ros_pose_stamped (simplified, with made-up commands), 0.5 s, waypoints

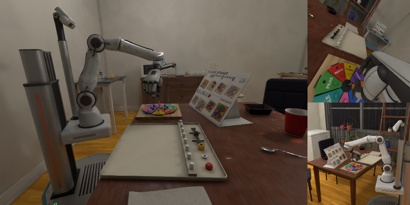R 502 -137 105, 1 -1 -100, -63 -78 0, 11, tips 24 43 155, 25 90 156, 9 62 105, -14 57 94, -30 55 85. Base. Camera 214 -1045 336, 27 93 -26, 96 -29 -4
pose: {position: {x: 0.5017, y: -0.1374, z: 0.1048}, orientation: {x: 0.942, y: -0.334, z: 0.009, w: 0.005}}
gripper: {position: 0.0111}
thumb: {thumb_x: 0.0244, thumb_y: 0.0435, thumb_z: 0.1548}
index: {index_x: 0.0250, index_y: 0.0896, index_z: 0.1562}
middle: {middle_x: 0.0092, middle_y: 0.0622, middle_z: 0.1049}
ring: {ring_x: -0.0143, ring_y: 0.0569, ring_z: 0.0939}
little: {little_x: -0.0301, little_y: 0.0552, little_z: 0.0846}
base: {forward: 0.0000, left: 0.0000, turn_left: 0.000}

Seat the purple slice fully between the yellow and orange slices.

pose: {position: {x: 0.4777, y: -0.1454, z: 0.0924}, orientation: {x: 0.773, y: -0.634, z: 0.002, w: 0.002}}
thumb: {thumb_x: 0.0240, thumb_y: 0.0432, thumb_z: 0.1548}
index: {index_x: 0.0255, index_y: 0.0894, index_z: 0.1561}
middle: {middle_x: 0.0092, middle_y: 0.0623, middle_z: 0.1052}
ring: {ring_x: -0.0144, ring_y: 0.0570, ring_z: 0.0937}
little: {little_x: -0.0297, little_y: 0.0552, little_z: 0.0848}
